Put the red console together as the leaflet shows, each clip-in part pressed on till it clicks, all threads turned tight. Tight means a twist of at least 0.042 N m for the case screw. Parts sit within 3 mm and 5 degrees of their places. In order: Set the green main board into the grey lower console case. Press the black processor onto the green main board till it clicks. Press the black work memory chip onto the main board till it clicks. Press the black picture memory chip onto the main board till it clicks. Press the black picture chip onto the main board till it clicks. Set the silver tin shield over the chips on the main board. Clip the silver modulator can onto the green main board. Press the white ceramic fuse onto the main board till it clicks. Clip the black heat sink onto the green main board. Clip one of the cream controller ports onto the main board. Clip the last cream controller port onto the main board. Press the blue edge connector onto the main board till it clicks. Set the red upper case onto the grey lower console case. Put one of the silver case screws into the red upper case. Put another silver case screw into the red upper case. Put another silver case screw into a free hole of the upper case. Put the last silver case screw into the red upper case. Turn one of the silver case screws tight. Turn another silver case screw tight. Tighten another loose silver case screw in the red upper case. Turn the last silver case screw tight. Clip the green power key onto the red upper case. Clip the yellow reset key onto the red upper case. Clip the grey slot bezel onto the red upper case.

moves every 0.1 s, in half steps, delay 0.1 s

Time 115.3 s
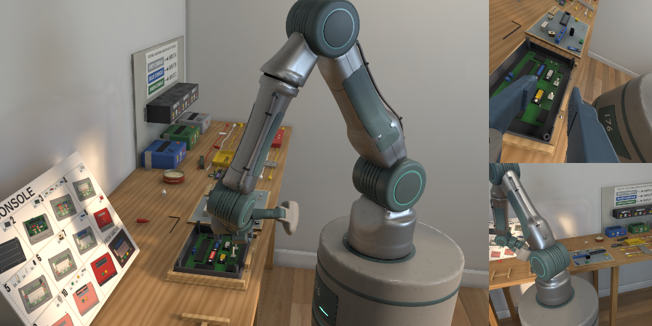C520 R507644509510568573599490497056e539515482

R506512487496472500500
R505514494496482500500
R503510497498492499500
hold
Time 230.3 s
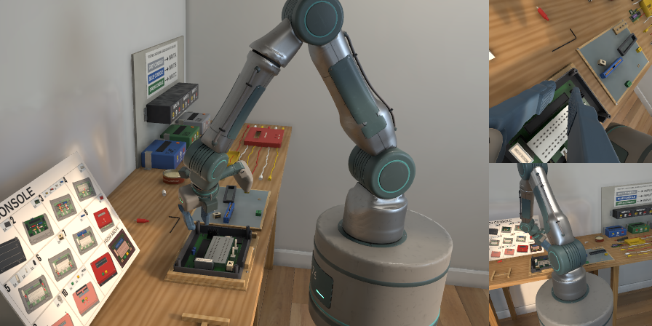C520 R478646533494585553588479543026e537514513

R501498503
hold
hold
B500499500
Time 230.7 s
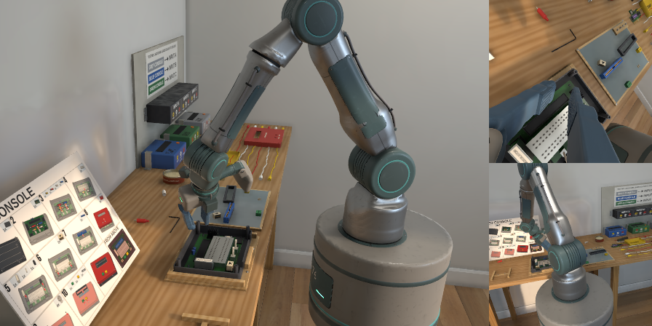C520 R478646533494585553588479543026e537514513

B497493500
B491480500
B486466500
B481455501
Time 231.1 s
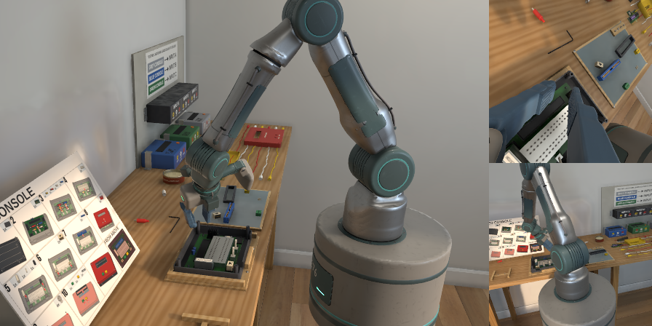C520 R480646541494585553588479542026e538514521

B478448501
B477445501
B477447501
B480453501
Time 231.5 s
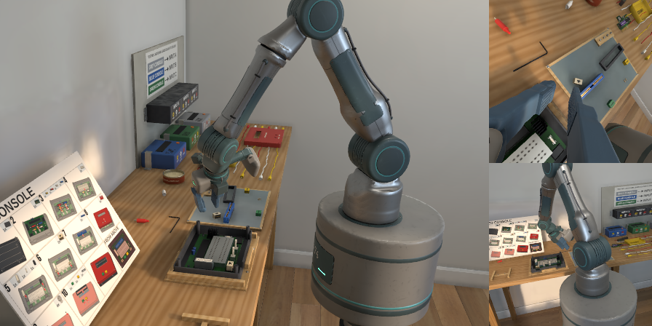C520 R484646565494585553588479543026e543514544

B484462500
B489474500
hold
hold
